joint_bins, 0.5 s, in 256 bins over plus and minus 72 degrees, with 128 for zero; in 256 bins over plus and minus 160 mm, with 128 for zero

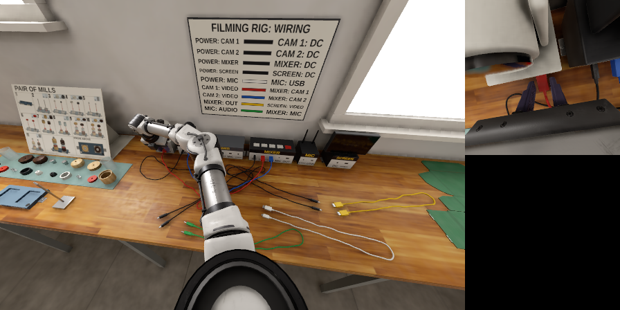R joints -15 91 -99 53 77 -76 72, 822 448 900, 35 0 -94, 0 -100 0, 29. Torso joints 666. Base. Camera 251 10 1461, 71 8 -70, 12 -99 0

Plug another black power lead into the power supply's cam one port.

143 137 131 160 132 127 122 61 128 128 128 128
